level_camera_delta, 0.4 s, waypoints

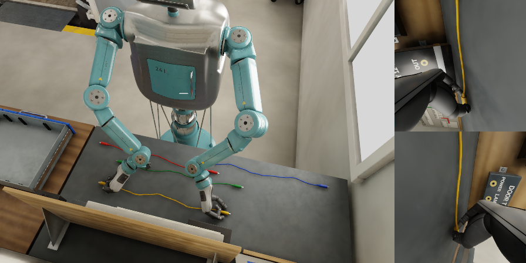R -387 1085 408, -78 59 19, -23 0 -97, 0, tips 16 37 122, 16 61 124, 7 44 71. L 107 1086 289, 77 59 -24, 30 -1 95, 14, tips 14 -27 125, 15 -67 125, 7 -44 74. Base. Camera 1947, 0 85 53, 100 0 0

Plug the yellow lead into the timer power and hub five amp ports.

R500502501501500500499t500506499i501492498m500500495 L501503501501500500486t501492500i501507500m500500500 B500500500
